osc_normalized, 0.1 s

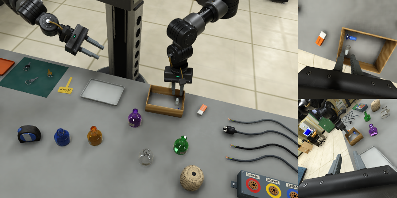R 480 220 991, -24 87 -42, 91 6 -41, 36. L 414 563 874, -1 14 -99, 28 -95 -13, 21. Camera 1121 701 1613, -62 -23 -75, -43 90 8

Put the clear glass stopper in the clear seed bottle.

[0.000, 0.000, 0.000, 0.007, 0.006, -0.001, 0.35, -0.004, -0.002, 0.001, 0.002, 0.006, -0.002, 0.63]
